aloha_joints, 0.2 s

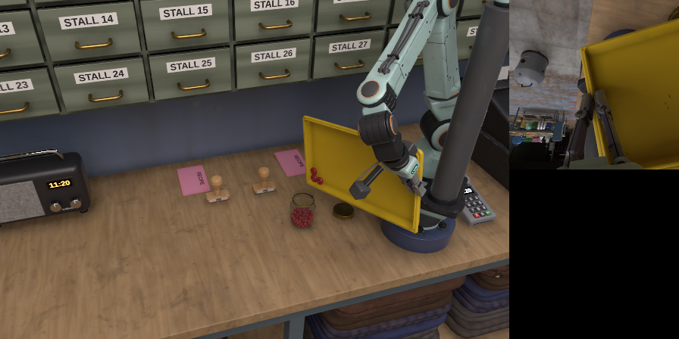R joints -30 14 46 121 -26 82 -149, 8 189 261, -34 -49 -80, 92 -36 -17, 4. Camera -48 895 782, 39 -70 -60, -87 -49 -1
[-0.516, 0.241, 0.810, 2.117, -0.453, 1.440, -2.596, 0.04]

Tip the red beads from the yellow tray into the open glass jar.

[-0.628, 0.388, 0.756, 2.028, -0.341, 1.524, -2.610, 0.00]
